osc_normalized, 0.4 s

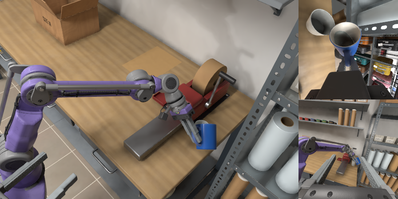R 217 -66 437, 55 83 -7, 83 -55 5, 80. L 602 230 143, 52 -48 -71, 57 -42 71, 14. Camera 388 -335 954, 3 68 -73, 100 1 6

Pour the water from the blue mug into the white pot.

[0.000, 0.000, 0.000, 0.000, 0.000, 0.000, -1.00, 0.013, 0.021, 0.040, -0.169, -0.008, 0.049, 1.00]
